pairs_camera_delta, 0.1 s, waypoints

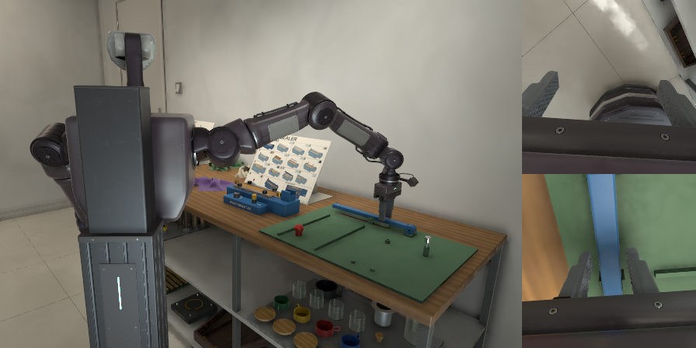R 444 149 1237, -2 97 23, -73 15 -67, 38. L -555 230 1515, -2 97 23, 100 1 6, 110. Base. Camera 1237, 2 -97 -23

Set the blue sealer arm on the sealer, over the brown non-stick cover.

R: position x=+1 y=+8 z=+3 rotation rx=+0.1 ry=+0.4 rz=+0.3 | L: position x=+0 y=+0 z=+0 rotation rx=+0.1 ry=+0.0 rz=+0.0 | base forward=+0 left=-1 turn_left=+0.0
